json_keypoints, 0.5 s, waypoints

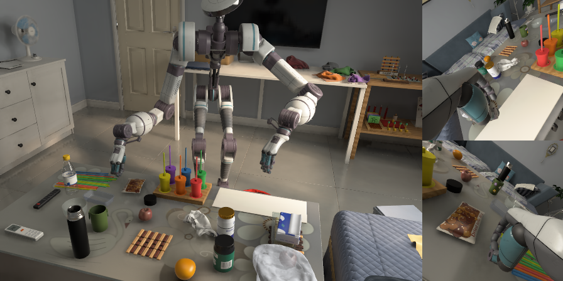R 550 -559 31, 7 -1 -100, 97 -24 7, 0, tips 24 48 133, 28 65 135, 9 55 86. L 799 209 219, 0 0 -100, -77 64 0, 21, tips 21 -37 153, 30 -79 155, 6 -79 155. Camera 2145 -167 967, -91 7 -41, 6 100 3
{"right": {"points": [541.3, -557.4, 150.9, 540.2, -556.6, 30.5, 559.5, -561.5, 31.9], "thumb": [24.1, 47.9, 132.6], "index": [27.8, 64.9, 135.2], "middle": [8.9, 54.5, 85.6]}, "left": {"points": [799.0, 209.8, 339.3, 783.3, 222.7, 219.3, 814.8, 196.2, 219.4], "thumb": [21.1, -37.3, 152.8], "index": [30.2, -79.1, 154.6], "middle": [5.6, -78.8, 154.5]}}

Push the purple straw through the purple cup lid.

{"right": {"points": [538.0, -562.4, 124.4, 536.9, -561.9, 4.0, 556.3, -566.7, 5.5], "thumb": [24.1, 49.9, 132.5], "index": [28.1, 63.4, 134.7], "middle": [8.9, 54.5, 85.4]}, "left": {"points": [798.9, 209.9, 339.3, 783.0, 222.9, 219.3, 815.0, 196.1, 219.4], "thumb": [21.0, -37.0, 152.9], "index": [30.2, -79.3, 154.6], "middle": [5.6, -79.0, 154.6]}}
